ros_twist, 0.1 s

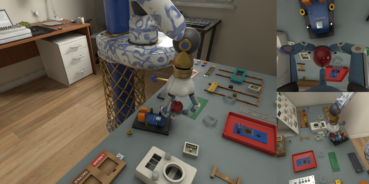R 425 -161 79, 0 -1 -100, 7 100 -1, 42, tips 0 -31 133, 25 14 132, -25 14 132. Base. Camera 709 -554 480, -65 52 -56, 63 78 -2

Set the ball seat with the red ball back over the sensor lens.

twist: {linear: {x: -0.153, y: -0.102, z: -0.023}, angular: {x: 0.00, y: -0.02, z: 0.52}}
gripper: {position: 0.027}
thumb: {thumb_x: 0.000, thumb_y: 0.000, thumb_z: 0.000}
index: {index_x: 0.000, index_y: 0.000, index_z: 0.000}
middle: {middle_x: 0.000, middle_y: 0.000, middle_z: 0.000}
cmd_vel: {linear: {x: 0.000, y: 0.000}, angular: {z: 0.00}}
